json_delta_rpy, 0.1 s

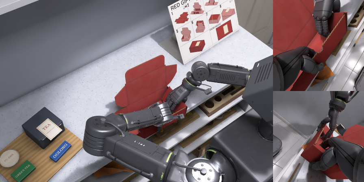R 445 -78 874, 0 5 -100, 6 100 5, 40, tips 13 14 105, 17 67 105, 4 67 105, -10 65 102, -23 66 92. L 412 55 874, -23 7 -97, -92 31 24, 31, tips 18 -37 102, 17 -79 106, 3 -81 105, -10 -81 102, -23 -80 90. Base. Camera -92 536 2021, 49 -36 -79, -59 -81 1

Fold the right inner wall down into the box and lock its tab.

{"right": {"grip": 0.28, "thumb": {"thumb_x": -0.5, "thumb_y": 1.3, "thumb_z": -0.5}, "index": {"index_x": 0.1, "index_y": -1.0, "index_z": -0.4}, "little": {"little_x": 0.0, "little_y": -1.0, "little_z": 0.0}}, "left": {"grip": 0.35}}
